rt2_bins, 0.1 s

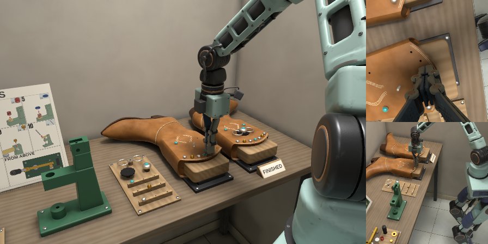R 457 -239 900, 1 -1 -100, -96 29 -2, 0. Base. Camera -22 380 1345, 63 -65 -42, -72 -69 0

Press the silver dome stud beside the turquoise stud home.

0 129 130 140 128 128 127 255 128 128 128
